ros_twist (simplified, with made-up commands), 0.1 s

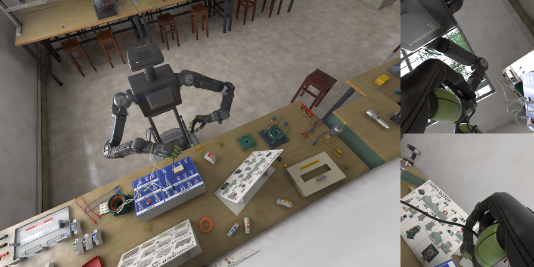R 507 -29 1112, 37 54 -76, 44 62 65, 0, tips 16 42 107, 20 50 108, 7 45 63, -10 43 56, -22 42 51. L 371 107 1053, 48 -85 -20, 87 49 1, 0, tips 16 -42 124, 21 -53 124, 4 -58 126, -12 -52 122, -27 -53 109. Base. Camera 942 -69 2018, -48 18 -86, 43 90 -4

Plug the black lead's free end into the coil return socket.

right_twist: {linear: {x: 0.000, y: 0.000, z: 0.000}, angular: {x: 0.00, y: 0.00, z: 0.00}}
right_gripper: {position: 0.000}
right_thumb: {thumb_x: 0.000, thumb_y: 0.000, thumb_z: 0.000}
right_index: {index_x: 0.000, index_y: 0.000, index_z: 0.000}
right_middle: {middle_x: 0.000, middle_y: 0.000, middle_z: 0.000}
right_ring: {ring_x: 0.000, ring_y: 0.000, ring_z: 0.000}
right_little: {little_x: 0.000, little_y: 0.000, little_z: 0.000}
left_twist: {linear: {x: -0.007, y: 0.008, z: 0.000}, angular: {x: 0.00, y: 0.00, z: 0.00}}
left_gripper: {position: 0.000}
left_thumb: {thumb_x: 0.000, thumb_y: 0.000, thumb_z: 0.000}
left_index: {index_x: 0.000, index_y: 0.000, index_z: 0.000}
left_middle: {middle_x: 0.000, middle_y: 0.000, middle_z: 0.000}
left_ring: {ring_x: 0.000, ring_y: 0.000, ring_z: 0.000}
left_little: {little_x: 0.000, little_y: 0.000, little_z: 0.000}
cmd_vel: {linear: {x: 0.000, y: 0.000}, angular: {z: 0.00}}
